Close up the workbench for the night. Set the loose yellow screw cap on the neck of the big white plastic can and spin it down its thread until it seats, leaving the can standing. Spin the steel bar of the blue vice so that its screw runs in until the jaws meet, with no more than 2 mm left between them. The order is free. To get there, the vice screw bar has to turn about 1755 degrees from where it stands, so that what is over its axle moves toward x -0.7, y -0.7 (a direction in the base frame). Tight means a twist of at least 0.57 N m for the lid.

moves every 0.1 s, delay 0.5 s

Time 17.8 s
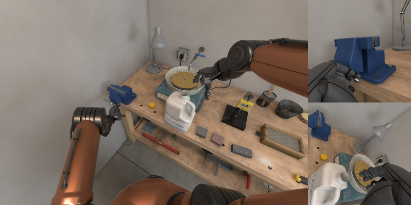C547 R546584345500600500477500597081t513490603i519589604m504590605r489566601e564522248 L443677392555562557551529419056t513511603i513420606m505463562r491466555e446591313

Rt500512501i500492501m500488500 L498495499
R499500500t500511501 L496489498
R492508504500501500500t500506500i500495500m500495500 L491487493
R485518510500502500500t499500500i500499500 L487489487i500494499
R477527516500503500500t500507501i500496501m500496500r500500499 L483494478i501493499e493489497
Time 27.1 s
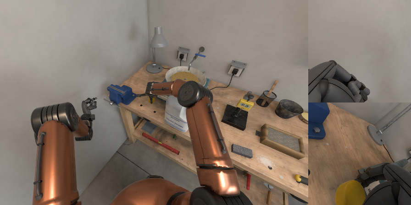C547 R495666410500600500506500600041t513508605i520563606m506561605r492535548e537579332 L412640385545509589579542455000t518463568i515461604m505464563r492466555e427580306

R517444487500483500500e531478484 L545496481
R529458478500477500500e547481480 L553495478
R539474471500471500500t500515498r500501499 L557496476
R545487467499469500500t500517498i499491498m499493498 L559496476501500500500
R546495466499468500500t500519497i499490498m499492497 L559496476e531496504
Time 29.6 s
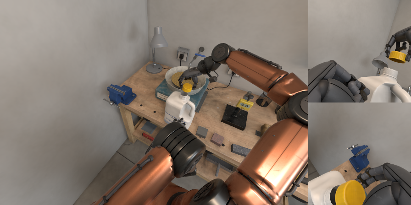C547 R540607376501600501407500536041t514508605i520563606m505561605r492537547e595564300 L537635346545508589579543456000t518463568i515461604m505464563r492466555e515574282

R499500500
R497504500498500500500
R495509500495500500500t502514499
R496514501 L501499502
R498517501 L503499505
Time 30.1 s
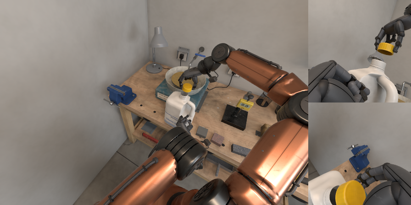C547 R540607376501600500407501536041t512509604i520563606m505561605r492537547e595564300 L544637351545509589579543456000t518463568i515461604m505464563r492466555e516578282

R500516499 L505500507
R500513499 L506499509
R500511500 L506499510
R500512500t501517498i499492498 L506499511
R500511500499505500500t501520497 L506499511
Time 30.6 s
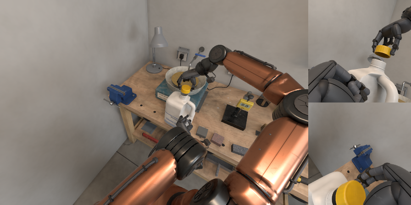C547 R539611376501600496407502536041t513508604i520563606m505561605r492537547e595565302 L544637351545509589579542456000t518463568i515461604m505464563r492466555e516578282

R500504501500511500500t501520497i499491498m501493498 L506499510
R501500500500520500500 L505499507
R501499500500529500500t501519498 L504499506
R500499500500537500500t501516499i499492499m500494499e485458480 L502500504
R500500500500542499500t501514499
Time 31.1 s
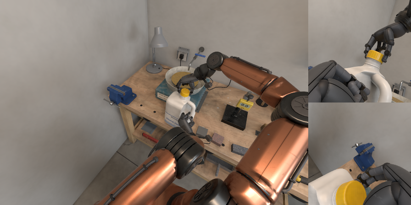C547 R539617376500600497407502536041t513507605i520562605m505560604r492537547e596568303 L547637356545509589579543456000t518463568i515461604m505464563r492466555e516581284

R499500499500542499500i499493499
R499500500500538500500
R500500500501535501500t503516498i499492498m500493498e465472495 L500499500
R500500500501535501500t504519498i499491498m500492498
R500500499500537501500t504520497i499490498m500491497e468485502
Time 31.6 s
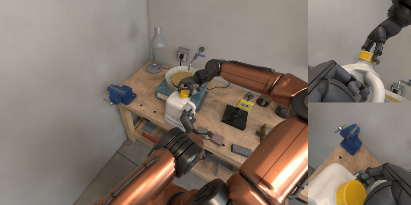C547 R539619376499600496431502572041t513508605i520562605m506561605r492537547e593555296 L549637360545509589579543456000t518463568i515461604m505464563r492466555e516583284

R500499499500539500500
R499499499501544500500t504520497
R499500499501549500500t505519498m499491497
R498500499500552500500
R497500498500553500500
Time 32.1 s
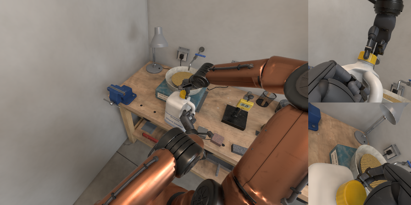C547 R540620376497600497493502600041t511509604i520562605m506561605r492537547e573536291 L550637360545509589579543456000t518463568i515461604m505464563r492466555e516583284

R497501497500553500500 Li500498501
R497501497499552500500
R496501497499547500500 Li500499500
R496501497499540500500
R496501498499531500500 Li500501500
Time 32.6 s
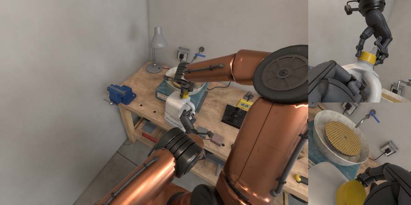C547 R540619375496600501562502579040t512509604i520562606m505561605r492537547e561535299 L549637360545509589579543456000t518463568i515461604m505464563r492466555e516583284

R497501498499522501500
R497501498499512501500
hold
hold
Rt500519497i498488497
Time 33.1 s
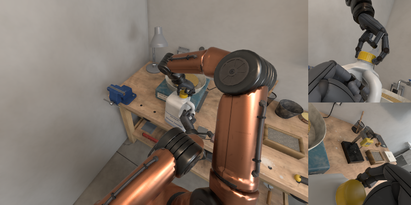C547 R540619375499600505600501492040t514509605i520563606m505561605r492537547e549544312 L549637360545509589579543456000t518463568i515459605m505464563r492466555e516583284

hold
hold
hold
hold
Rt500512499i499493499m500494499
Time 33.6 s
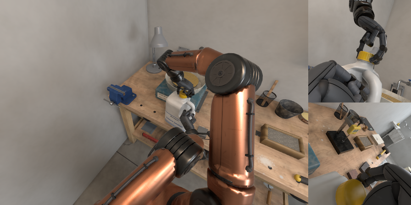C547 R540619374500600505596502472040t515509605i520563606m505561605r492537547e547547315 L549637360545509589579543456000t518463568i515460605m505464563r492466555e516583284

Rt500503500i500498500m500499500
Rt500498500i500501500m500501500
Rt500496500i500503500m500503500
Rt500493500i500507500m500508500r500500501
Rt499491500i500513500m500516500r500499504
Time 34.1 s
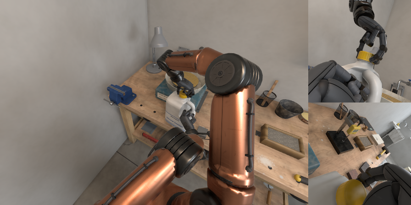C547 R540619374500600505596501472040t514509605i519563605m505561605r492537547e547547315 L549637360545509589579543456000t518463568i515460605m505464563r492466555e516583284

Rt499495500i500512499m500516499
Rt499499500i500508499r500499504
Ri500501500m500501500r500499504
Ri500497500m500497500r500499504
R500500500501498500500m500496501r500499503
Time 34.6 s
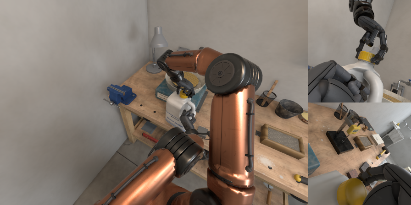C547 R540619374500600505596501472050t514505605i520569606m505567605r492537547e547547315 L549637360545509589579543456000t518463568i515460605m505464563r492466555e516583284

R500500499504490499500i500498500r500499502
R501500499509480498500e512484484
R502499499514471498500 L500499499500499500500
R503500499517464500500
R504500500519459503500
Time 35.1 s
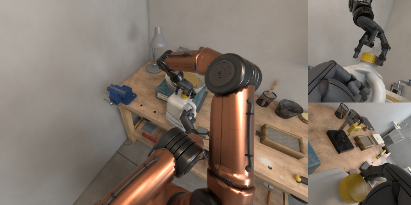C547 R539619374499600504596502472066t513501605i520579605m505580605r492535553e547547315 L550637360545509589579543456000t518463568i515460605m505464563r492466555e516583284

R504500500519458505500 L500500500
R503500499516463507500 L500500500
R502500500513468508500
R502500502511471508500
R501501501507477507500e520502489
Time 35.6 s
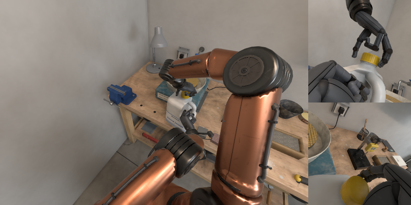C547 R540620375496597522599501514064t513501605i520577605m505577606r492534555e554538304 L550637360544509589579542456000t518463568i515460605m505464563r492466555e516583284

R501501500504483505500
R501500501504487505500e519507496
R500500501503487505500
R502500501503487505500
R502499502504488505500
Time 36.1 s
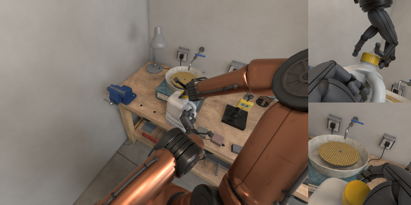C547 R540620375463586535570501572064t513501605i520577605m505577606r492534555e565530288 L550637360544509589579543457000t518463568i515460605m505464563r492466555e516583284

R503500502504488505500
R502501502503482508500
R503501503503473512500
R505500503504468514500e546555503
R504501504503466516500e524545516
